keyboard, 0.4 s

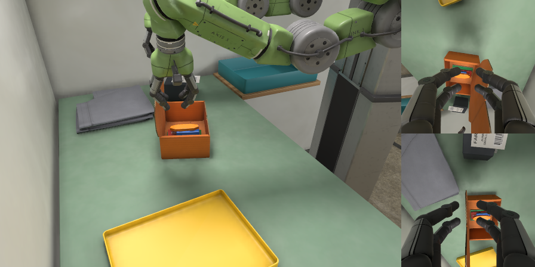R -129 303 950, 0 100 0, 100 0 4, 31, tips 18 -24 146, 18 24 147, -18 24 147, -18 -24 147. L -66 320 653, -2 96 27, -98 3 -18, 27, tips 18 21 147, 18 -21 147, -18 -21 147, -18 21 147. Base. Camera 540, 0 54 84, 100 0 0

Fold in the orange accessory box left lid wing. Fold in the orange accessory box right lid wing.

L> a39 f3 s17 i12 e6 j2
